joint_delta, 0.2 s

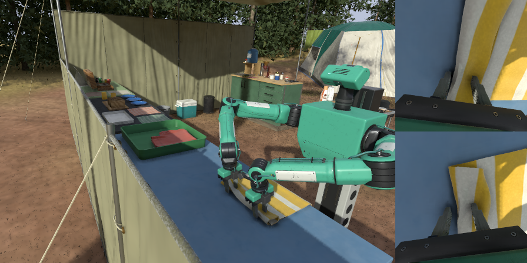R joints 99 28 -112 87 -72 78 -35, 612 -133 22, -17 1 -99, -99 0 17, 40. L joints 97 19 -109 82 107 -80 -32, 616 62 20, -17 1 -99, -99 1 17, 41. Torso joints 505. Base. Camera 1278 626 670, -49 -80 -34, -86 51 3

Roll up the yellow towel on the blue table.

R499500500500499499500500 L500500499501498502501499 B500500500
